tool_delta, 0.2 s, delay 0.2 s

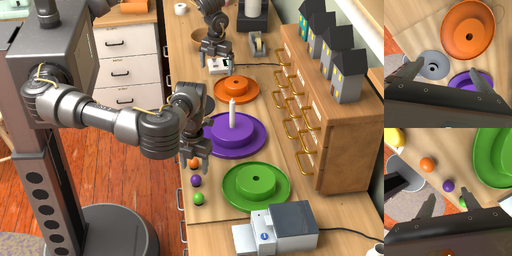R -49 1072 1072, 0 100 -1, 91 0 -42, 62. L 42 1011 1550, -1 100 0, 86 1 -51, 110. Base. Camera 2020, -3 65 76, 100 5 0

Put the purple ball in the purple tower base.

R501501504500500500500 L564545551499501461500 B500500500
